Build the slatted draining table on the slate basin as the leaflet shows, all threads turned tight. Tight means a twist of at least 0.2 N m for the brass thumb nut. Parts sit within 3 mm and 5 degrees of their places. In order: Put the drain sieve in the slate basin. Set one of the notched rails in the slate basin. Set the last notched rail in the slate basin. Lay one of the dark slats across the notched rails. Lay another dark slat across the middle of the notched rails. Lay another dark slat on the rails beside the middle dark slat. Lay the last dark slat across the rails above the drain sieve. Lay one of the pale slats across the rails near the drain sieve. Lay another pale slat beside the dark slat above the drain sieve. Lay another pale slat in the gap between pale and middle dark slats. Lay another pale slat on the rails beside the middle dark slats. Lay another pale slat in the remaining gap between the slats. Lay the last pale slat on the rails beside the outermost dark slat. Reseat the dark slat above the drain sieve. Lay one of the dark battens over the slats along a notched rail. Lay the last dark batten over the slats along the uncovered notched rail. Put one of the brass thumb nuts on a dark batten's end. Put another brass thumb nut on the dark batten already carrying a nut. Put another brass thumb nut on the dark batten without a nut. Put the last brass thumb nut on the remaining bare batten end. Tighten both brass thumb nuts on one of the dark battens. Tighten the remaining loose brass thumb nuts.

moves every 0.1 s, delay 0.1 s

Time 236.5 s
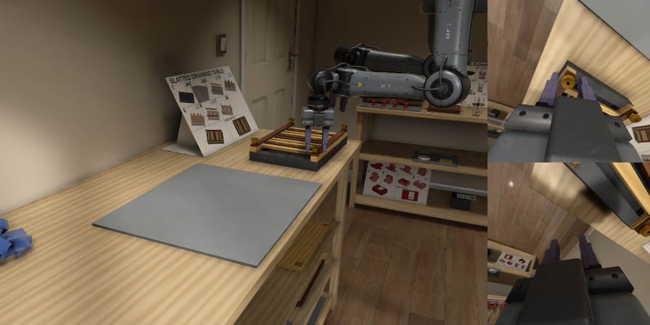C518 R590588678493599509409498458040e672539647 L555596575500600500400500499040e630540532

R502506467498451494500e500497487 L500500500499461500500
R502505462497453495500e505497490 L500500501500464500500
R503504459497461497500e509498494 L501500501500468500500
R503503462498476498500e510499499 L500500500500473500500
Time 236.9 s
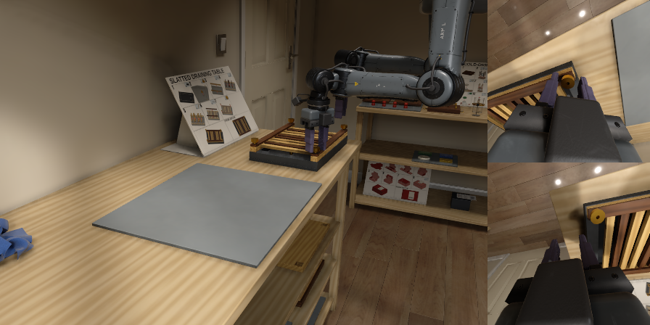C518 R591590663499600502462501407040e671538641 L555596575500600500418500443040e625540530

R502501470498489499500e507499500 L500500499500479500500
R501500481499496500500e504499500 L500500500500486500500
R500500489e502500500 L500500500500492500500
R500500495e501500500 L500500500500496500500
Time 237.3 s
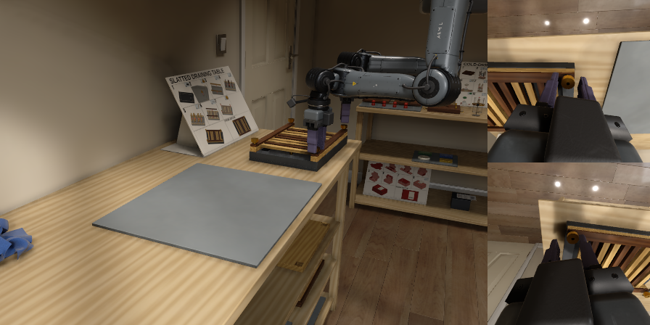C518 R593590649500600500486500401040e675538641 L555596574500600500441500419040e623539530

hold
hold
R500507500500500500494 L500500501500501500494
R499512500
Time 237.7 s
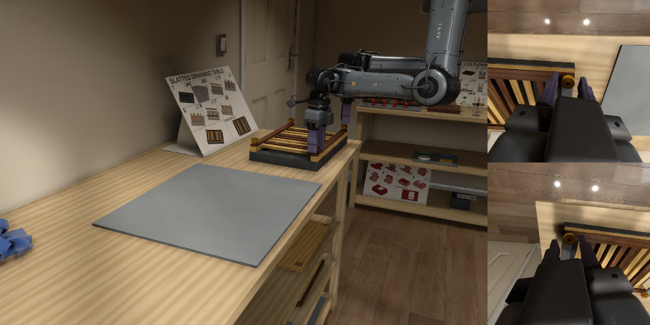C518 R593590648500600500485500401040e675538641 L555596574500600500444500417040e622539530

R499513501 L500500501500500500500
R499511500
R500506500
hold
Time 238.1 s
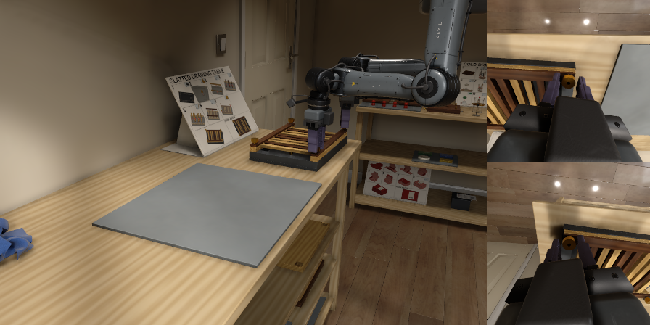C518 R592596648500600500486500401034e675539648 L555596575500600500444500417034e622539530

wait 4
R500500500500500500466 L500500500500500500466
hold
hold
hold
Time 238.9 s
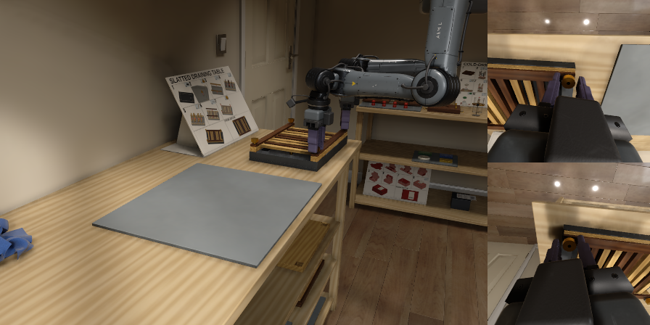C518 R592596648500600500485500401034e675539648 L555596575500600500444500417034e622539530

hold
R500500500
hold
hold
R500500500500508500500 L500500500500508500500
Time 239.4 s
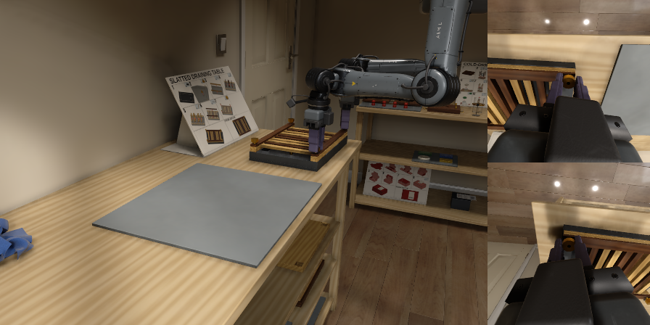C518 R592596648500600500485500401025e675539648 L555596575500600500444500417025e622539530

R500500500500522500500 L500500500500522500500
R500500500500536500500 L500500500500536500500
R500500500500547500500 L500500500500547500500
R500500500500552500500 L500500500500552500500
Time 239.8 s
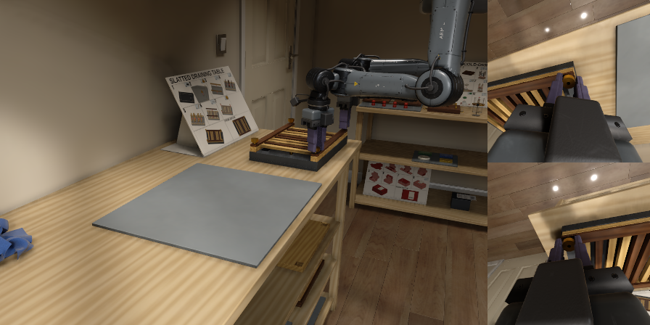C518 R592596648500600500447500415025e677539650 L555596575500600500415500447025e625540530

R500500501500553500500 L500500500500553500500
R500500501500553500500 L500500500500553500500
R500500501500553500500 L500500500500553500500
R500500501500553499500 L500500500500553500500
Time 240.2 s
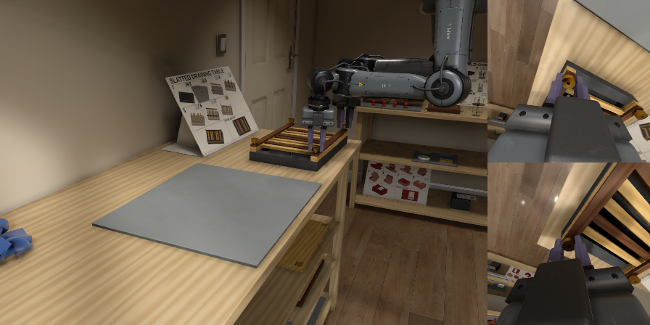C518 R592596648500600500402500480025e680539654 L555596575500600500403500525025e631540532

R500500501500553499500 L500500500499553500500
R501500501500553500500 L500500500499553500500
R501500501500553500500 L500500500500552500500
R501500501500553499500 L500500500500553499500
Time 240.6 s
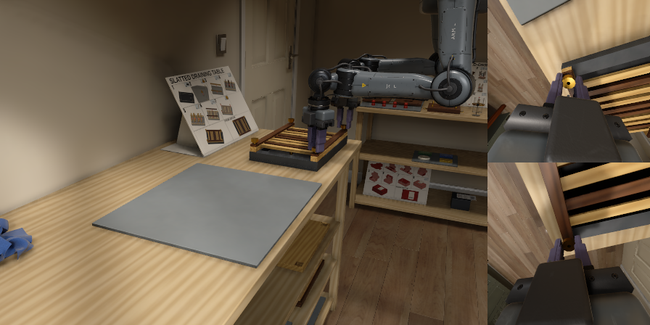C518 R592596648500600500419500558024e682538658 L555596575500600500452500588025e635539533

R501500501500553499500 L500500500499553499500
R501500501500553499500 L500500500500553500500
R501500500500553499500 L500500500500553500500
R501500500500553499500 L500500500500553500500
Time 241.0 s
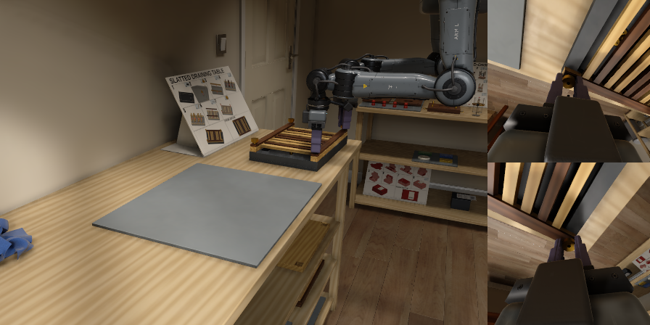C518 R592596648500600500487500599024e682538662 L555596575500600500531500595025e637539536

R501500500500553499500 L500500500500553500500
R501500500500553500500 L500500500500553500500
R501500500500553500500 L500500500500553500500
R501500500500553499500 L500500501500553500500
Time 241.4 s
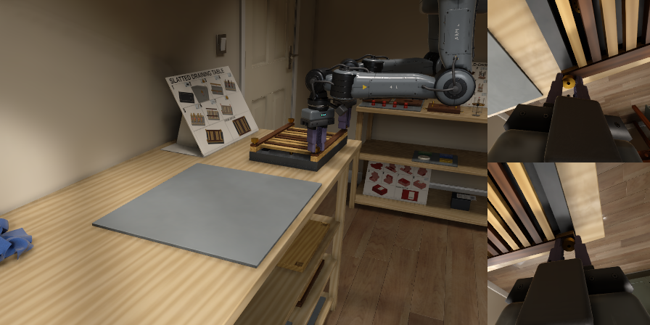C518 R592596648500600500563500577024e680539665 L555596575500600500591500542025e638539539

R501500500500553499500 L500500501500553500500
R501500499500553500500 L500500501500553500500
R500500499500553500500 L500500500500553500500
R500500499500553500500 L500500500500553500500
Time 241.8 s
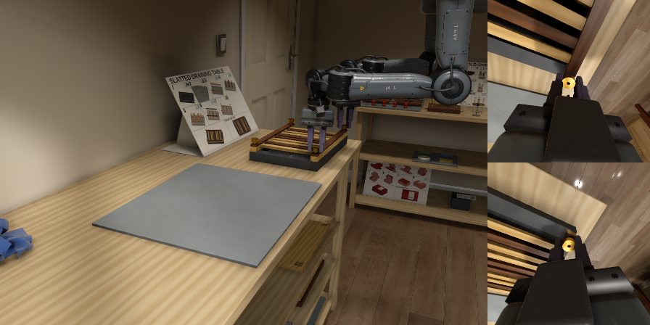C518 R592596648500600500600500506024e677539668 L555596575500600500593500462025e636540543

R500500499500552500500 L500500500500553500500
R500500499499549500500 L500500501500550500500
R500500499500544500500 L500500501500544500500
R500500499500531500500 L500500500500531500500
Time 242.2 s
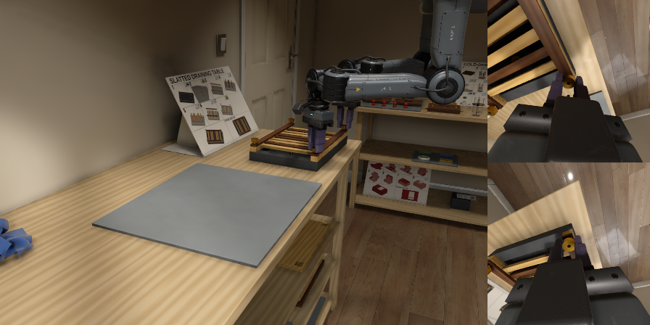C518 R592596648500600500576500435024e672539671 L555596575500600500539500408025e634540548

R500500500499514500500 L500500500500514500500
hold
hold
R500500500500500500510 L500500500500499500510
R500500500500500500509 L500500500500499500508
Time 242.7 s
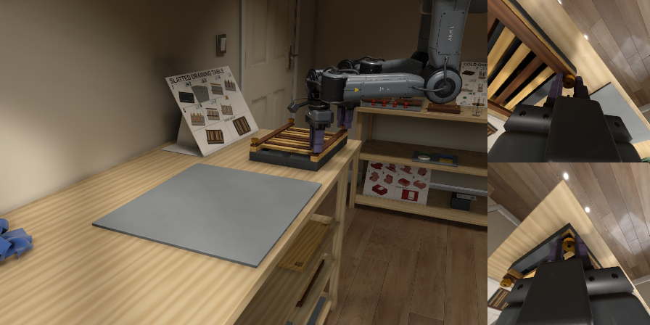C518 R593596648500600500561500421024e670539672 L555596575500600500520500402025e633540550

hold
hold
hold
hold
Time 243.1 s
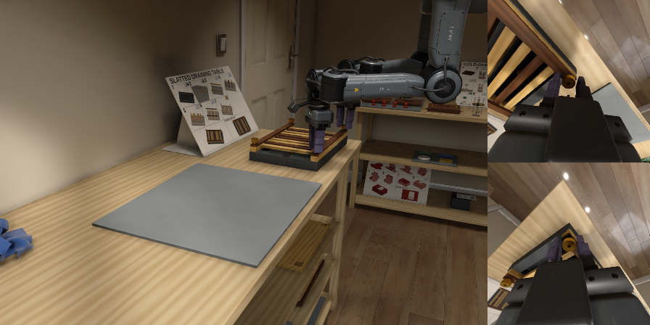C518 R593596648500600500561500421033e670539672 L555596575500600500521500402033e633540550

R500499500500497500500 L500500500500498500500
R500499500500485500500 L500500500500485500500
R500500500500470500500 L500500500500471500500
R500501499500458500500 L501500500500458500500
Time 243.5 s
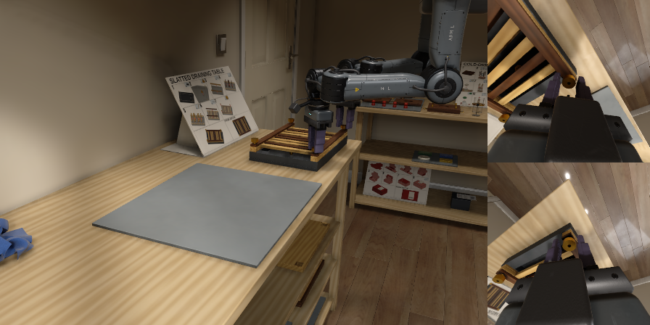C518 R592596648500600500573500432033e670539672 L555596575500600500536500407033e633540549

R500500499500451500500 L500500500500450500500
R500499500500448500500 L500500500500447500500
R500500500500447500500 L500500500500447501500
R500500500500447500500 L500500500500447501500
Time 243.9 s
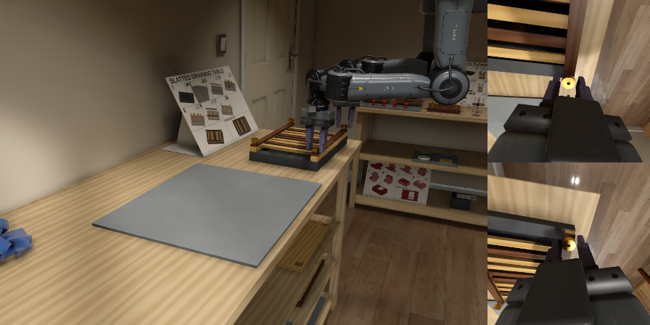C518 R592596648500600500600500500033e675539669 L555596575500600500590500457033e636540545

R500500500499447500500 L500500500500447500500
R500500501499447500500 L500500501500448500500
R500500500500447501500 L500500500500447500500
R500500499500447501500 L500500499500447500500
